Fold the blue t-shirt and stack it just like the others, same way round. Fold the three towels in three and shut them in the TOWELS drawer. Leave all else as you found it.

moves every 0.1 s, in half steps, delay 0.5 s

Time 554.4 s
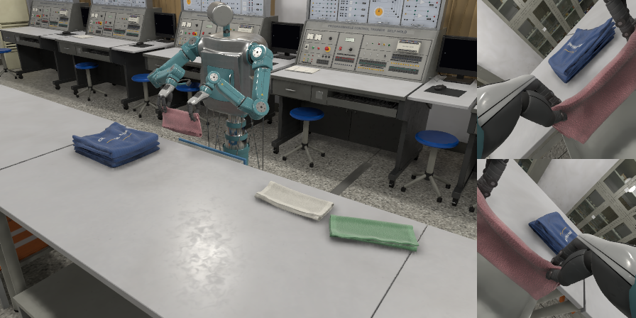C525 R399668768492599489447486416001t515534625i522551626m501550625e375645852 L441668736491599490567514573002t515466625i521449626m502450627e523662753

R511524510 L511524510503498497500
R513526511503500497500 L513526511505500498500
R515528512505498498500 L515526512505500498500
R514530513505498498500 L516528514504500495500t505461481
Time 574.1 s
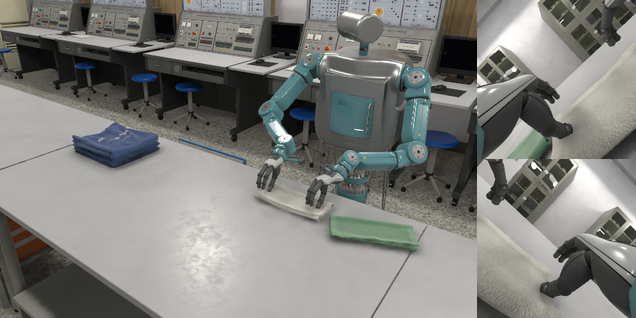C525 R525686590470582451456443431059t515510624i521584625m504584625e536649701 L566686561462582457555557561059t515490625i521416625m504416625e668663616

R507502511t500497500 L507504511
R512502515t499496500 L512504515t501505499
R515504518 L515504518t501506499
R516504522t499495500 L517504519t500507499
R517504525 L518504521t500507500
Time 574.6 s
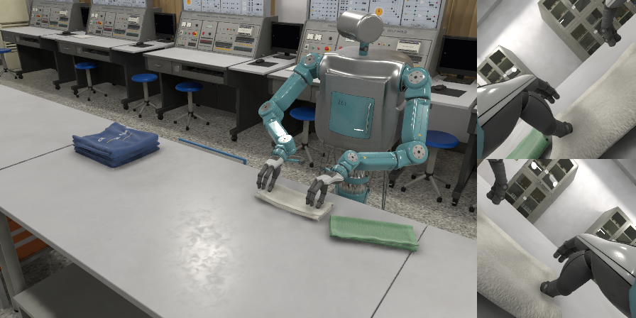C525 R525687590470582451456443431058t515512624i521584625m504584625e535650702 L566687561462582457555557561057t515488625i521416625m504416625e669663616

R519504525t500494500 L519506524t500507500
R521504526 L521506526
R520504528t500493500 L521506526
R522504529 L521506524
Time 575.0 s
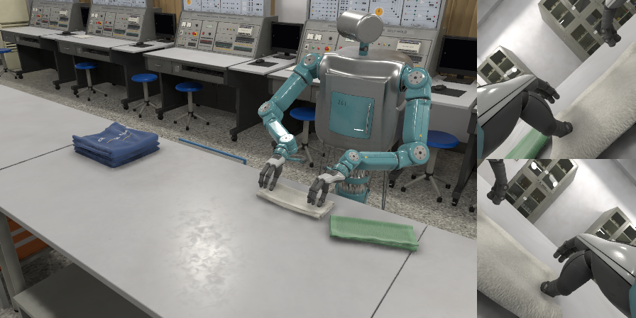C525 R528687594470582451456443431058t515512624i521584625m504584625e535651706 L569687565462582457555558561058t516489624i521416625m504416625e672665618

R522504529 L521506524t499507500
R520504528t501493500 L521506526
R520506528 L521506526t499508500
R520506528 L521506526
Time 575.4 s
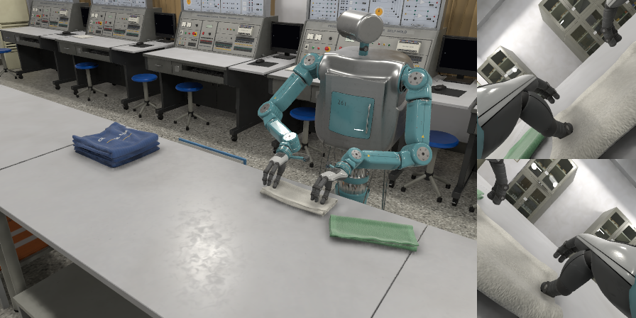C525 R532687600470582451456443431058t515511624i521584625m504584625e535653710 L573687570461582457555558561059t516489624i521416625m504416625e677667621

R521506526t500493500 L519506524
R519506524 L517506523
R516504520 L516506520
R514506520 L515506518t500508500
